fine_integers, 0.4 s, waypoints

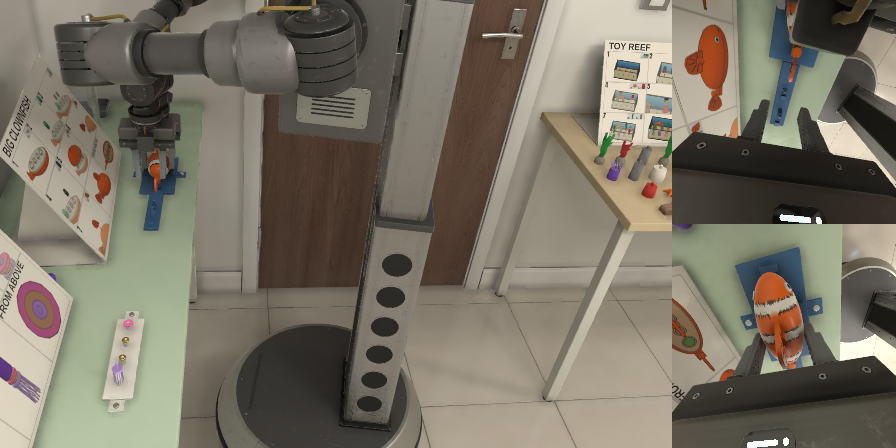R 450 -164 46, 0 0 -100, -98 -18 0, 52. L 429 -46 97, 0 0 -100, -98 -18 0, 40. Base. Camera 28 1129 892, -1 -80 -60, -99 -6 9
44989,-16388,4567,24168,-20051,-17,5176,42945,-4552,9654,-24172,20058,-52,3994,0,0,0

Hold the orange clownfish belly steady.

44996,-16415,3903,24081,-20141,-32,6576,42952,-4574,9630,-24172,20059,-47,3994,0,-1,1
